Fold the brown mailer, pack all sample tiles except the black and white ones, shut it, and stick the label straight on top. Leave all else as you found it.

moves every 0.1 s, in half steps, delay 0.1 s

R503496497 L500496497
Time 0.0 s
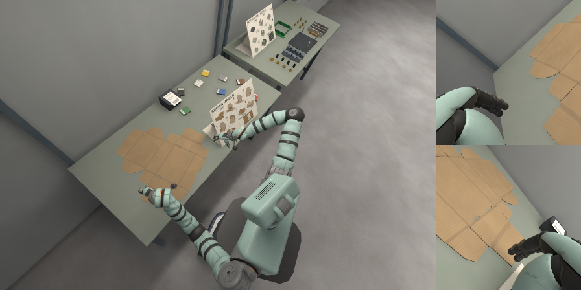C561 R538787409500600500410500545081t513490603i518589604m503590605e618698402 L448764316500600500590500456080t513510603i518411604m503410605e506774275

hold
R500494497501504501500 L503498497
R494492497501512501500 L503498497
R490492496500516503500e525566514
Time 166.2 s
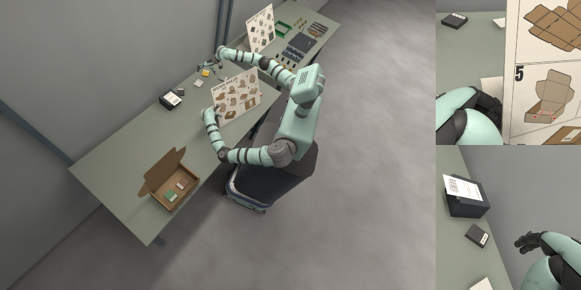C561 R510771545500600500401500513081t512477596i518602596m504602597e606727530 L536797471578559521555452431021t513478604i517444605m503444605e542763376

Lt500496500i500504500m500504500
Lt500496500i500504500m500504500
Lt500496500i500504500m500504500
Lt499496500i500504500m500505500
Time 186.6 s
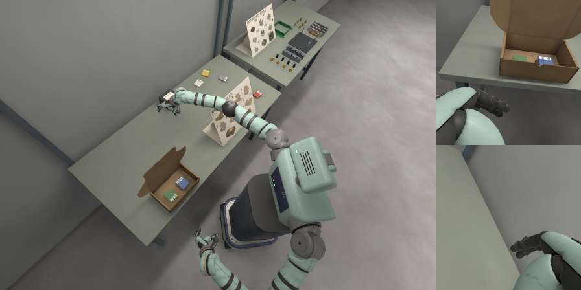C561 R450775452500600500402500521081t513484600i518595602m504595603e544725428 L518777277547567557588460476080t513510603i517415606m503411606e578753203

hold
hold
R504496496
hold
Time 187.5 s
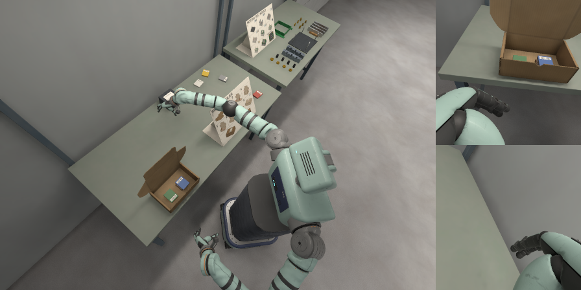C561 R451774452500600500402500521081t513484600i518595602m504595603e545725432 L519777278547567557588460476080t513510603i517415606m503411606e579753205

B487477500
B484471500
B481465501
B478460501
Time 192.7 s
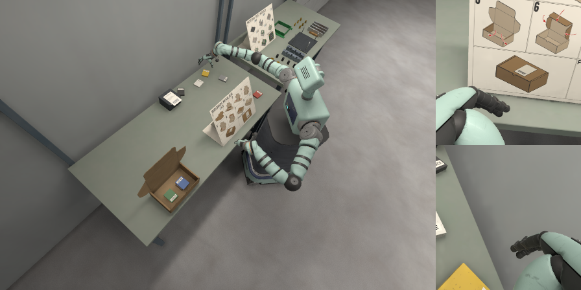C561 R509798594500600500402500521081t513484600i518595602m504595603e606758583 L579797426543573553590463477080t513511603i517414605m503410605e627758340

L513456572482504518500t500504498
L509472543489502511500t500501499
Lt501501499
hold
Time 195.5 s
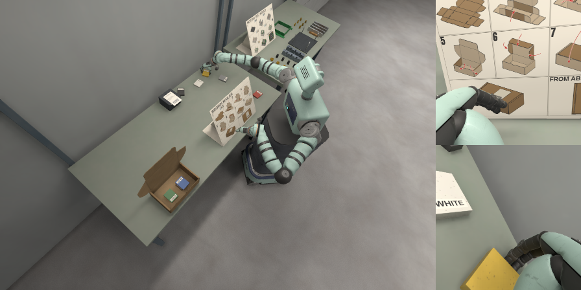C561 R510815594500600500402500520051t513503605i518566605m504567605e606766580 L580791438537582544593470479080t513516600i517407603m503405603e617755346

hold
R502492498
R502474498
R504452497
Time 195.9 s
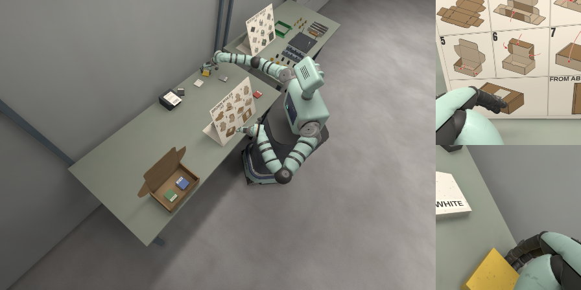C561 R510813594500600500402500521051t513503605i518566605m504567605e606765581 L580791438537582544593469479080t513516600i517407603m503405603e617755346

R508440485500492500500
R514440469500484500500
R525456441500476500500
R535480412500468500500
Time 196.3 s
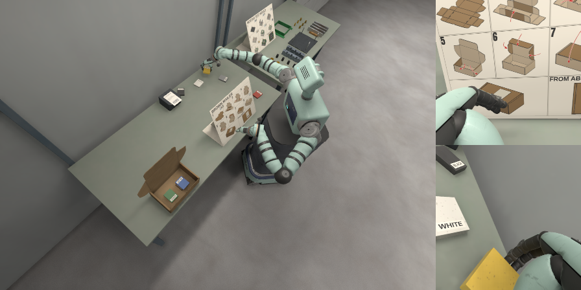C561 R513803586500600500400500509051t513503605i518566605m504567605e610761585 L580791438537582544593470479080t513516600i517407603m503405603e617755346

R539494400500464500500
R539498398498464500500
R539500396498462500500
R541500398498462500500
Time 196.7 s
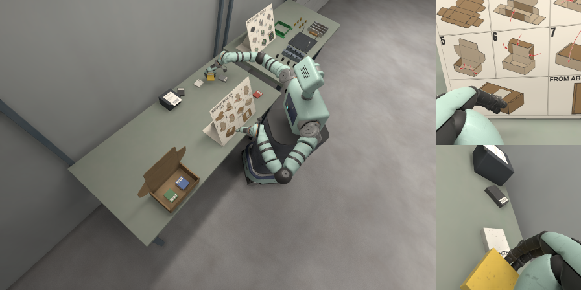C561 R521803564499600501402500482051t513503605i518566605m504567605e615761588 L580791438537582544593469479080t513516600i517407603m503405603e617755346

R541498398498464498500
R539496396498464498500
R539494396498462500500
R538492404498464500500
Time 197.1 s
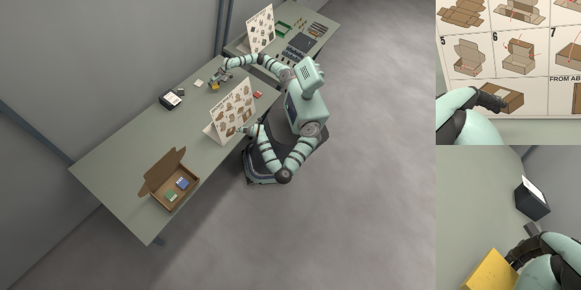C561 R529803542500600501411500455051t513503605i518566605m504567605e614763587 L580791438537582544593469479080t513516600i517407603m503405603e617755346

R523494440498478500500
R509496479
hold
hold
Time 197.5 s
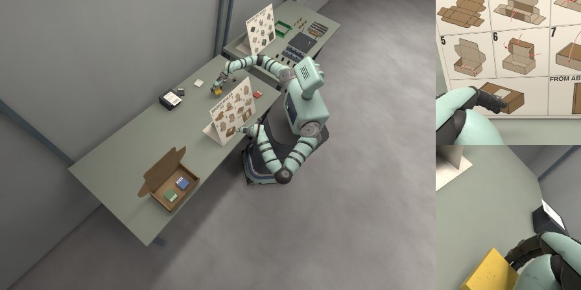C561 R532802534500600500415500447051t513503605i518566605m504567605e613764586 L580791438537582544593470479080t513516600i517407603m503405603e617755346

hold
hold
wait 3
R502490500 L502492500500500502500
R502476500e498474498 L504478500e504472502
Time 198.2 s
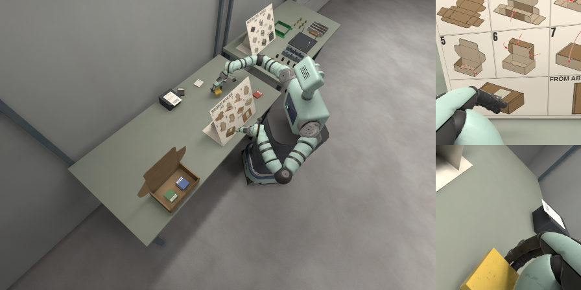C561 R532802534500600500415500447051t513503605i518566605m504567605e613764586 L580790438536582544593470480080t513516600i517407603m503405603e617755346

R504458499e500452496 L504462499e510444503
R506444499e501444494 L504448499e511432505
R506442499e499444494 L506444499e509434505
R502452500e499452492 L502452498e509444505
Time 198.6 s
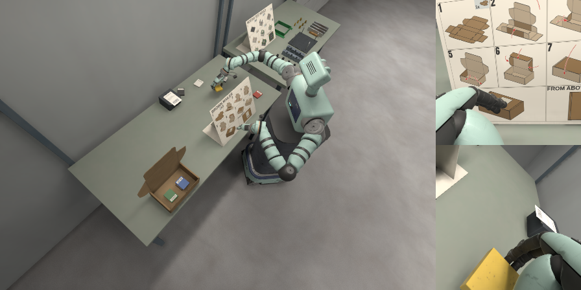C561 R532791534499600500415499447051t513503605i518566605m504567605e614751586 L581780438536582544593470479080t513516600i517407603m503405603e620741347

R500460498e499460490 L498460498e509452507
R498458498e499460490 L500458500e509450507
R500458498e501458490 L502460498e509452507
R504462499e501460490 L502462498e509454507
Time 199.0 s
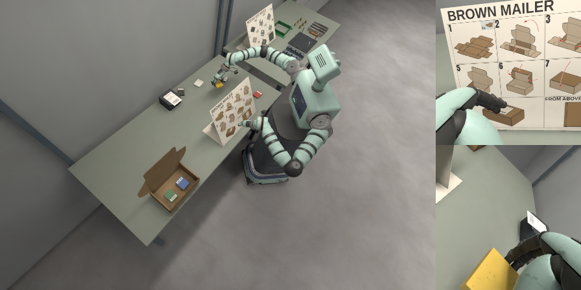C561 R531782534500600500415500447051t513503605i518566605m504567605e614741584 L580771438536582544593470479080t513516600i517407603m503405603e622729348

R504470500e501464490 L502470498e507458507
R502486500e497478492 Le503472506
R500496498 L500496500500500500500
hold
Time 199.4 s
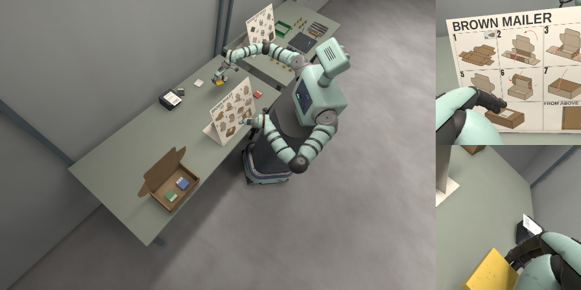C561 R532779534500600500415500447051t513503605i518566605m504567605e615736583 L580767438536582544593470479080t513516600i517407603m503405603e623723349

L500496498
hold
hold
B496500496
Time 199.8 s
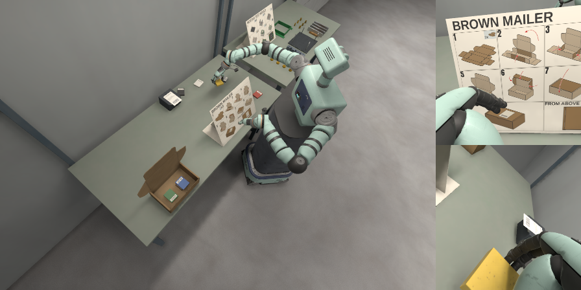C561 R531779534500600500415500447051t513503605i518566605m504567605e615736583 L580768438536582544593470479080t513516600i517407603m503405603e623723349

B484501487
R506492501500500500500 B470503475
B458504465
B449505457
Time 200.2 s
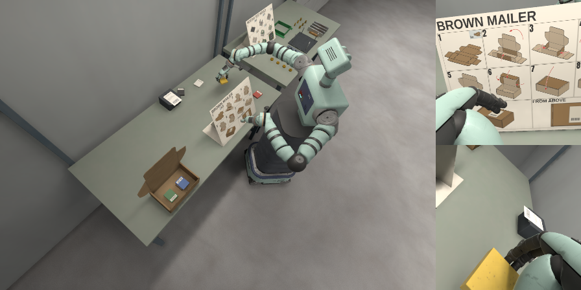C561 R548780545500600500412500453051t513503605i518566605m504567605e636735588 L590768445540582541591470473080t513516600i517407603m503405603e627722353

B444506453
B445506453
B449506457
B457505464
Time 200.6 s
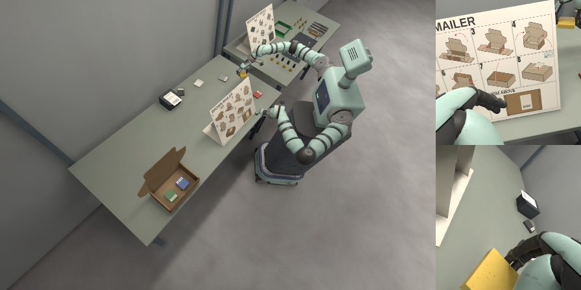C561 R586779562500600500406500466051t513503605i518566605m504567605e677736592 L614767458544583535587470460080t513516600i517407603m503405603e636723361

B470503474
B485501486
B497496491
B506484481
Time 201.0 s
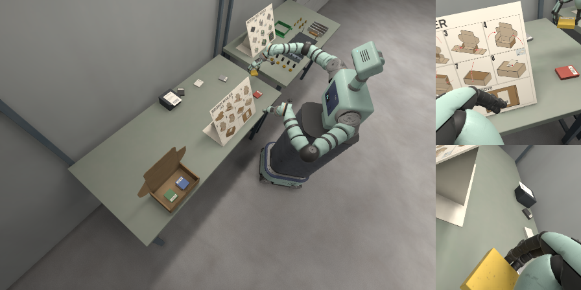C561 R600778568500600500404500472051t513503605i518566605m504567605e692736593 L621767462546582533584470455080t513516600i517407603m503405603e638723366

R495502505 B512469465
B515458451
B516452444
B516452444
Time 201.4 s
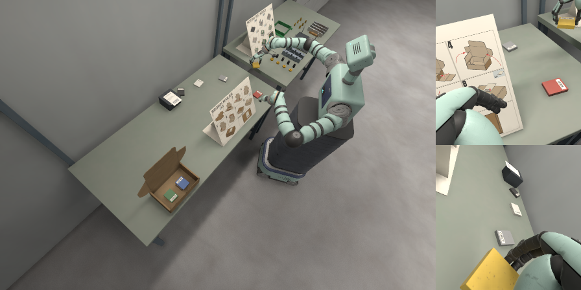C561 R612780603500600500401500485051t513503605i518566605m504567605e708736614 L618768496551582526577470444080t513516600i517407603m503405603e622723397

B514458451
B510470464
B505485482
hold
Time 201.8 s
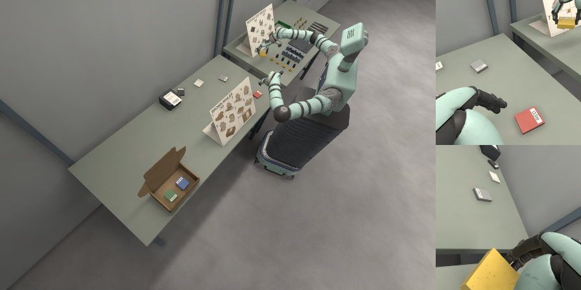C561 R626780630500600499400500496051t513503605i518566605m504567605e723735629 L621767522553583519571470436080t513516600i517407603m503405603e614722421

hold
hold
hold
hold
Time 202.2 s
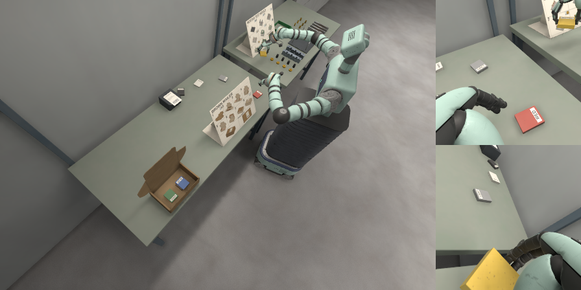C561 R626779628500600500400500496051t513503605i518566605m504567605e723736629 L620767520553582520570470436080t513516600i517407603m503405603e613723422

hold
hold
hold
hold
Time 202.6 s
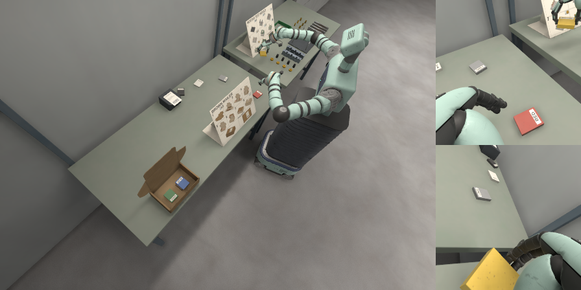C561 R626779628500600500400500496051t513503605i518566605m504567605e723736629 L620767521553582520571470436080t513516600i517407603m503405603e613723422

R504478468500512500500 L501508517496502512500
R509464438500526500500 L500522541491504525500
R511470424500530500500 L500538548491504530500
R512482415500530500500t500514499i499492499 L500550548491504530500
